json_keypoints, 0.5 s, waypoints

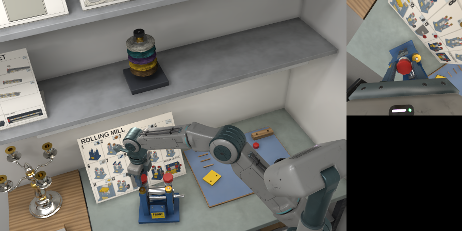R 527 430 198, 0 0 -100, 78 -63 0, 44. Base. Camera -442 553 1417, 71 -20 -68, -33 -94 -6
{"arm": {"points": [526.2, 429.6, 317.6, 501.9, 450.1, 197.6, 551.2, 409.9, 197.6]}, "base": [0.0, 0.0, 0.000]}

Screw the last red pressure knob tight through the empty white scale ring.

{"arm": {"points": [525.6, 428.9, 317.1, 498.3, 414.6, 196.8, 554.5, 444.3, 197.3]}, "base": [0.0, 0.2, 0.000]}
